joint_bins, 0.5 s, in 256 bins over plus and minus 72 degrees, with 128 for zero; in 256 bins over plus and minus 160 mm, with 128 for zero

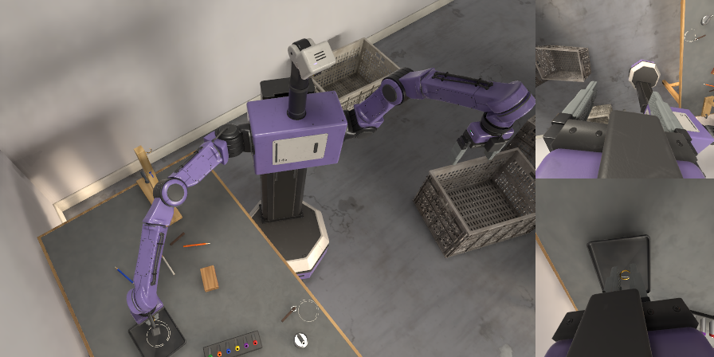R joints 102 51 36 45 -36 -74 154, 562 -606 96, 2 -12 -99, -52 85 -11, 19. L joints 165 4 -26 47 73 -159 45, 432 397 641, 0 0 -100, 0 -100 0, 94. Torso joints 786. Base. Camera 961 -252 1503, -54 9 -84, 17 99 -1

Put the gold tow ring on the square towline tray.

114 125 131 117 140 136 131 44 128 128 128 128 128 128 128 255 128 128 128 128
